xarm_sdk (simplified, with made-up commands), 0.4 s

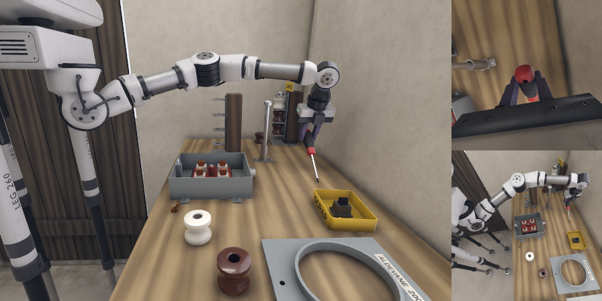R 907 161 115, 0 34 -94, 100 0 0, 32. Base. Camera 593 -600 330, 3 94 -33, 100 -3 1
arm.set_servo_cartesian([906.8, 161.3, 114.8, -179.7, -19.8, 89.8])
arm.set_gripper_position(246)
base.move(0.0, 0.0, 0.0)

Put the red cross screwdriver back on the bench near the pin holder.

arm.set_servo_cartesian([916.7, 187.9, 69.1, -179.5, -34.2, 89.7])
arm.set_gripper_position(216)
